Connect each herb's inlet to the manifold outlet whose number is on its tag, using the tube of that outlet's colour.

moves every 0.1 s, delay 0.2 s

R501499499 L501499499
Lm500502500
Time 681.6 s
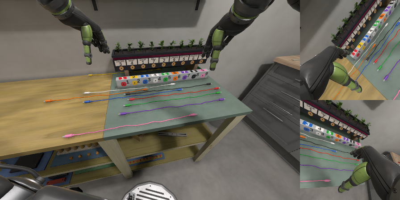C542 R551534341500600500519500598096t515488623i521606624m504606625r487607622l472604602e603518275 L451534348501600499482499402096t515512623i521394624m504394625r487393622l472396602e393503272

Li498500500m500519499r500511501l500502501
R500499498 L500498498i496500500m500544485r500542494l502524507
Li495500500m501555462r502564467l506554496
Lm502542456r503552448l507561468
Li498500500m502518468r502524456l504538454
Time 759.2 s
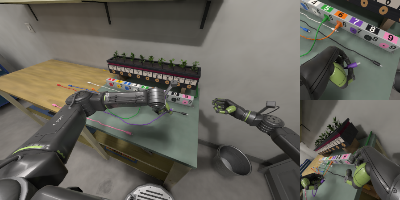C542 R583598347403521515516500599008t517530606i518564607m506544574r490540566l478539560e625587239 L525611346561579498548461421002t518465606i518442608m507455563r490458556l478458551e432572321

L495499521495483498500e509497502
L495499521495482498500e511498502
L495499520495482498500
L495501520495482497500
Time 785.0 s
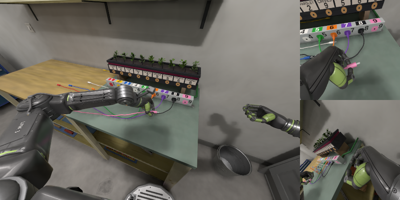C542 R616597333403521516516500599008t517530606i518564607m506544574r490540566l478539560e626587234 L505609341546586478490481402002t517465606i518441607m506455562r490457556l478458551e406567312

L518499506495482497500
L518499505495482498500
L518499505495483498500
L518499505495483498500
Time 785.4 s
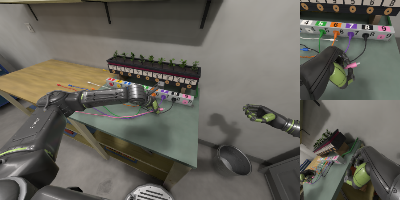C542 R616597333403521516516500599008t517530606i518564607m506544574r490540566l478539560e626587234 L514609345554583485515473405002t517465606i518441607m506455562r490457556l478458551e417568318

L519499506495483497500
L519499505495483497500
L519499505494482498500e531500506
L518499505494482498500e531498505
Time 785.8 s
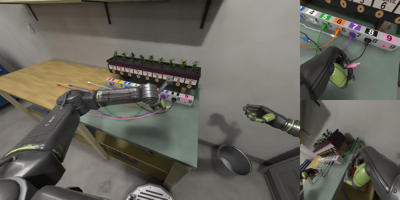C542 R616597333403521516516500599008t517530606i518564607m506544574r490540566l478539560e625587234 L523609348560580493537465414002t517465606i518441607m506455562r490457556l478458551e429570321

L519500505495483498500
L518501505495483498500
L518500505495483497500
L519501506495483497500t501497499
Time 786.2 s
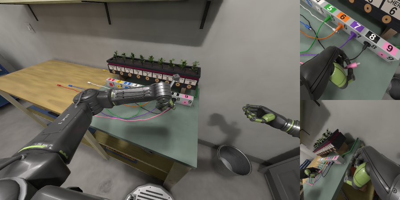C542 R616597333403521516516500599008t517530606i518564607m506544574r490540566l478539560e625587234 L532609351563578503557457430002t517465606i518441607m506455562r490457556l478458551e443571323

L519501506495483498500
L519502505495483498500
L518502505495483497500
L518503506495483497500
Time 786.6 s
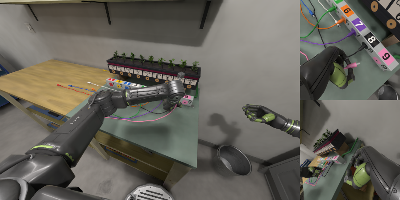C542 R616597333403521516516500599008t517530606i518564607m506544574r490540566l478539560e625587234 L540610354563576513571450451003t517466606i518442607m506455562r490457556l478458551e457572322

L517507506495484498500e531495494
L518512506496487499500e529492493
L516515507497491499500t501495499i501505498e526493493
L512518507499495499500e520495494
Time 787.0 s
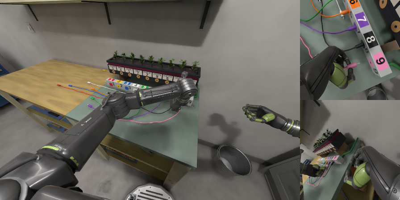C542 R616597333403521516516500599008t517530606i518564607m506544574r490540566l478539560e625587234 L549613358561576523579444474003t517466606i518442607m506455562r490457556l478458551e469570319

L507515506t501494498i501506497e514495496
L503506502t501493497i501508496
Li501507496
L498499499t501496498i501505497
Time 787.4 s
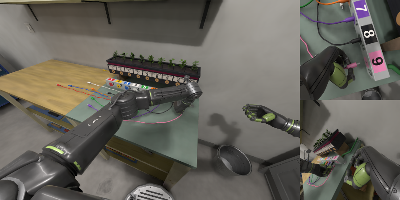C542 R616597333403521516516500599008t517530606i518564607m506544574r490540566l478539560e625587234 L554620361560576526580444480002t517465607i518442607m506455562r490457556l478458551e475568317

hold
hold
hold
L501499502499501500500
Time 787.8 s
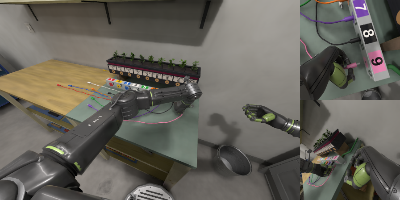C542 R616597333403521516516500599008t517530606i518564607m506544574r490540566l478539560e625587234 L554620361560576526580443480003t517466606i518442607m506455562r490457556l478458551e475569317

L502498506498501500500
L502498507498501500500
L501498506
L501498504499501500500
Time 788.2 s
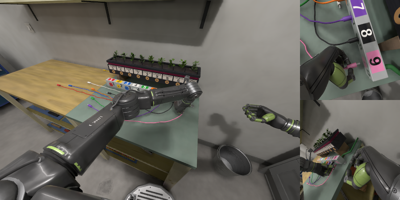C542 R616597333403521516516500599008t517530606i518564607m506544574r490540566l478539560e625587234 L555620363560576524580443480003t517466606i519442607m506455562r490457556l478458551e477568317

L501498503
L500499504
L500499504
hold
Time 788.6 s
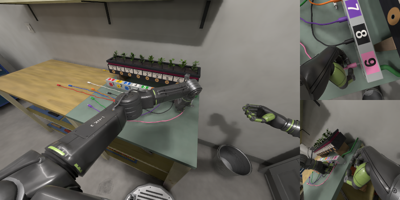C542 R616597333403521516516500599008t517530606i518564607m506544574r490540566l478539560e625587234 L556620365560577522580443480003t517466606i519442607m506455562r490457556l478458551e479567316

Lt501494498i501506497
Lt501493498
Lt501492497i501508496
Lt502488495i502511494m500500501
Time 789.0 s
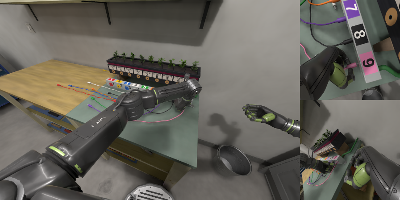C542 R616597333403521516516500599008t517530606i518564607m506544574r490540566l478539560e625587234 L556620366560577522580443480002t517466606i519442607m506455562r490457556l478458551e480567316

Lt503481489i504518488m500501502r500501501
Lt504475484i505522483m500501501
L500498502
L501498505i505523482r500499500
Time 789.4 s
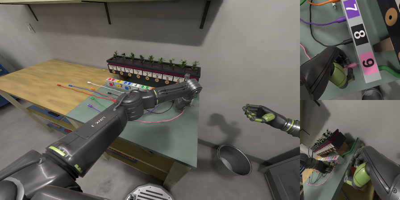C542 R616597333403521516516500599008t517530606i518564607m506544574r490540566l478539560e625587234 L556620366560577522580443480001t517464606i518442607m506455564r490457556l478458551e480567315

L501497506501499500500m500499499
L501497506i506524481r500499499
L501497508
L502497509
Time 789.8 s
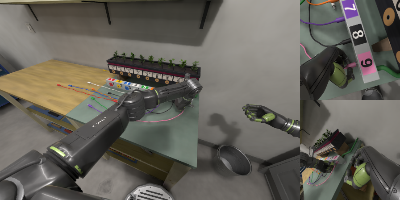C542 R616597333403521516516500599008t517530606i518564607m506544574r490540566l478539560e625587234 L557620367560577522580443481000t516463606i519441607m506455563r490457556l478458551e483567315

L502496510
L502496509502501499500
L502496509t506477483i506524483
hold
